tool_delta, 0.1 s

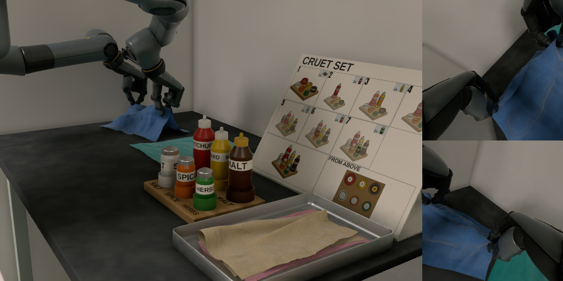R -134 316 1371, -13 99 7, 77 6 64, 0, tips 16 41 121, 24 54 122, 6 45 63, -14 43 56. L -238 315 1519, -4 99 15, -85 5 -53, 0, tips 16 -39 122, 24 -54 123, 6 -45 63, -14 -43 56. Base. Camera 390, 0 28 96, 100 -1 0

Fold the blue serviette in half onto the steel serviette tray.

R500499497t502513495i499487494m500500500r500500500 L500500499t501494498i500505498m500500500r500501500
